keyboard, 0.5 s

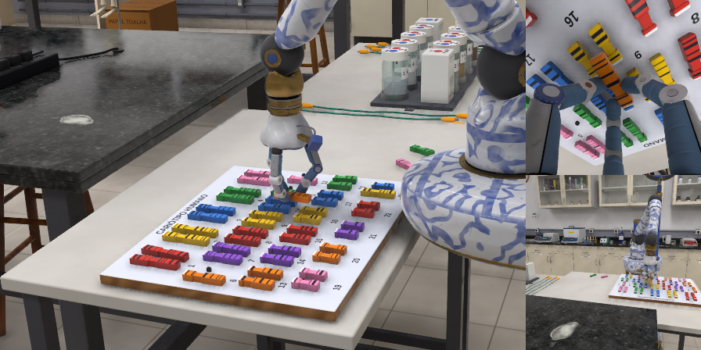R 16 586 1458, 0 100 1, -100 1 -3, 21, tips 0 -18 145, 16 9 145, -16 9 145. Base. Camera 1506, -2 35 93, 100 5 0

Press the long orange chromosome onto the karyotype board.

> a77 f1 s114 q3 x3
